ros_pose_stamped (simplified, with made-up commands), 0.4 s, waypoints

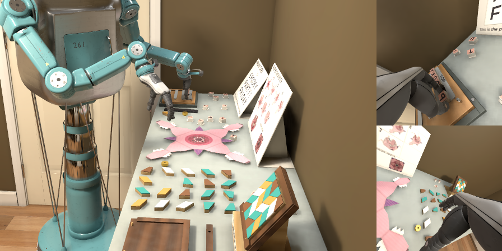R 478 51 197, 0 0 -100, 100 0 0, 96, tips 15 -12 123, 21 106 124, 4 106 125. L 83 576 48, 0 -1 -100, 69 -72 0, 14, tips 15 -26 124, 15 -66 124, 6 -44 64. Base. Camera 1551 -892 733, -65 66 -38, 70 71 3
right_pose: {position: {x: 0.4782, y: 0.0512, z: 0.1973}, orientation: {x: -0.707, y: -0.707, z: 0.000, w: 0.000}}
right_gripper: {position: 0.0960}
right_thumb: {thumb_x: 0.0150, thumb_y: -0.0120, thumb_z: 0.1231}
right_index: {index_x: 0.0212, index_y: 0.1056, index_z: 0.1242}
right_middle: {middle_x: 0.0040, middle_y: 0.1063, middle_z: 0.1253}
left_pose: {position: {x: 0.0830, y: 0.5763, z: 0.0479}, orientation: {x: 0.928, y: 0.373, z: -0.003, w: 0.004}}
left_gripper: {position: 0.0144}
left_thumb: {thumb_x: 0.0145, thumb_y: -0.0259, thumb_z: 0.1238}
left_index: {index_x: 0.0154, index_y: -0.0663, index_z: 0.1245}
left_middle: {middle_x: 0.0064, middle_y: -0.0444, middle_z: 0.0639}
base: {forward: 0.0000, left: 0.0000, turn_left: 0.000}

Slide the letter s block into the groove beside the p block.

right_pose: {position: {x: 0.4781, y: 0.0512, z: 0.1973}, orientation: {x: -0.707, y: -0.707, z: 0.000, w: 0.000}}
left_pose: {position: {x: 0.1277, y: 0.5807, z: 0.0753}, orientation: {x: 0.941, y: 0.339, z: -0.002, w: 0.003}}
left_gripper: {position: 0.0199}
left_thumb: {thumb_x: 0.0155, thumb_y: -0.0224, thumb_z: 0.1248}
left_index: {index_x: 0.0154, index_y: -0.0708, index_z: 0.1255}
left_middle: {middle_x: 0.0065, middle_y: -0.0439, middle_z: 0.0719}
base: {forward: 0.0000, left: 0.0001, turn_left: 0.000}
